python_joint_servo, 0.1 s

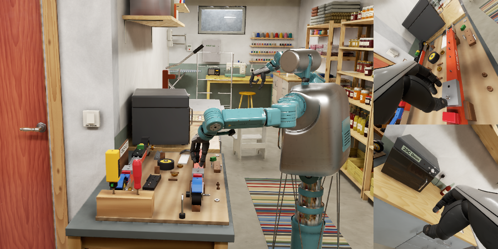R joints 122 76 -78 119 89 -77 31, 459 -308 1217, 17 5 -98, 95 26 18, 21, tips 15 22 125, 15 72 126, 6 44 74. L joints 87 110 -84 68 133 -75 -79, 276 678 1024, 7 2 -100, -86 51 -5, 24, tips 15 -26 125, 24 -70 127, 6 -59 122. Torso joints 304. Base. Camera -486 1968 1495, 52 -83 -21, -84 -54 1
right.servo_j([2.135, 1.321, -1.366, 2.073, 1.561, -1.350, 0.545])
right.gripper.move(0.021)
right.move_thumb(0.015, 0.022, 0.125)
right.move_index(0.015, 0.072, 0.126)
right.move_middle(0.006, 0.044, 0.074)
left.servo_j([1.520, 1.920, -1.459, 1.187, 2.320, -1.313, -1.379])
left.gripper.move(0.024)
left.move_thumb(0.015, -0.026, 0.125)
left.move_index(0.024, -0.070, 0.127)
left.move_middle(0.006, -0.059, 0.122)
torso.move(0.304)
base.move(0.000, 0.000, 0.000)

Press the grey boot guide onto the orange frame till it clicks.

right.gripper.move(0.022)
right.move_thumb(0.016, 0.021, 0.125)
left.gripper.move(0.064)
left.move_thumb(0.015, 0.010, 0.124)
left.move_index(0.016, -0.104, 0.124)
left.move_middle(0.006, -0.044, 0.082)
